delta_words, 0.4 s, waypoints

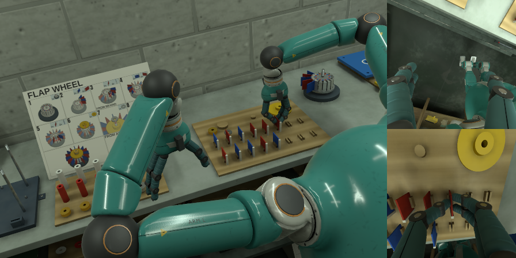R 195 730 1059, 7 100 3, 96 -8 28, 0, tips 0 -9 145, 12 8 147, -12 8 146. L -108 569 634, 0 100 0, 82 0 58, 126, tips 0 75 145, 12 -74 147, -12 -74 147. Base. Camera 777, -7 57 82, 99 13 0

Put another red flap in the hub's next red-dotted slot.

R up 9t500510495i500493497m500493497 L right 0 B500500500
